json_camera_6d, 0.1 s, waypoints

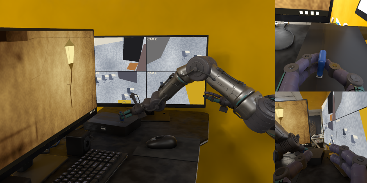R 281 17 1141, -92 -31 24, 31 -20 93, 22, tips 0 -17 96, 8 16 97, -8 16 96. L -63 99 1147, -83 36 42, 37 -20 91, 2, tips 0 7 95, 8 -6 97, -8 -6 96. Camera 413, -1 -98 -21
{"right": {"position": [0.281, 0.017, 1.141], "rotation": [0.238, -0.928, -0.285, 0.312, -0.205, 0.928], "gripper": 0.022, "thumb": [0.000, -0.017, 0.096], "index": [0.008, 0.016, 0.097], "middle": [-0.008, 0.016, 0.096]}, "left": {"position": [-0.063, 0.099, 1.147], "rotation": [-0.410, -0.911, -0.035, 0.370, -0.202, 0.907], "gripper": 0.002, "thumb": [0.000, 0.007, 0.095], "index": [0.008, -0.006, 0.097], "middle": [-0.008, -0.006, 0.096]}}

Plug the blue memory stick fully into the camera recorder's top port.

{"right": {"position": [0.279, 0.017, 1.141], "rotation": [0.238, -0.929, -0.285, 0.311, -0.205, 0.928], "gripper": 0.022, "thumb": [0.000, -0.017, 0.096], "index": [0.008, 0.016, 0.097], "middle": [-0.008, 0.017, 0.097]}, "left": {"position": [-0.063, 0.102, 1.147], "rotation": [-0.426, -0.904, -0.025, 0.376, -0.202, 0.904], "gripper": 0.000, "thumb": [0.000, -0.020, 0.074], "index": [0.008, 0.019, 0.081], "middle": [-0.008, 0.018, 0.080]}}
